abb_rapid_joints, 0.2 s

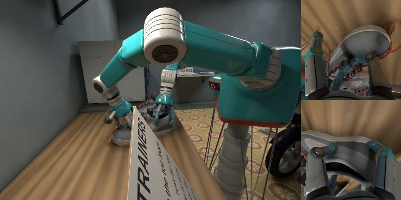R joints 97 4 -85 80 86 -55 -76, 369 195 58, 8 39 -92, -99 14 -3, 84, tips 0 -51 123, 55 0 123, 0 46 123, -58 0 123. L joints 100 60 -118 80 -39 70 58, 473 298 71, -29 -28 -92, 69 60 -40, 0, tips 0 7 111, 83 0 118, 0 -6 111, -83 0 118. Torso joints 456. Base. Camera 207 803 364, 31 -90 -30, -95 -32 -3
T_ROB_R: MoveAbsJ [96.7,4.2,-85.0,79.8,86.1,-55.2,-75.9], vmax, fine, tool0;
T_ROB_R: g_MoveTo 83.8;
T_ROB_R: Set_thumb [0.0,-50.9,122.9];
T_ROB_R: Set_index [55.3,0.0,122.9];
T_ROB_R: Set_middle [0.0,46.3,123.3];
T_ROB_R: Set_ring [-58.1,0.0,123.4];
T_ROB_L: MoveAbsJ [100.1,59.9,-118.5,79.6,-38.6,70.4,57.8], vmax, fine, tool0;
T_ROB_L: g_MoveTo 0.0;
T_ROB_L: Set_thumb [0.0,7.1,110.5];
T_ROB_L: Set_index [82.8,0.0,118.2];
T_ROB_L: Set_middle [0.0,-6.4,110.5];
T_ROB_L: Set_ring [-82.5,0.0,118.3];
Set_torso [455.8];
Set_base [0.0,0.0,0.0];

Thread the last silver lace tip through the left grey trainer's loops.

T_ROB_R: MoveAbsJ [96.1,4.2,-85.1,79.6,86.0,-54.6,-75.7], vmax, fine, tool0;
T_ROB_R: g_MoveTo 69.1;
T_ROB_R: Set_thumb [1.0,-17.9,115.9];
T_ROB_R: Set_index [8.3,-2.0,109.9];
T_ROB_R: Set_middle [12.0,3.3,108.3];
T_ROB_R: Set_ring [-23.1,-2.0,120.4];
T_ROB_L: MoveAbsJ [99.9,59.3,-118.4,79.1,-38.6,70.5,57.8], vmax, fine, tool0;
T_ROB_L: g_MoveTo 13.9;
T_ROB_L: Set_thumb [0.0,14.1,111.5];
T_ROB_L: Set_index [93.8,0.0,110.2];
T_ROB_L: Set_middle [0.0,-14.4,111.5];
T_ROB_L: Set_ring [-95.5,0.0,109.3];
Set_base [0.2,0.0,0.0];
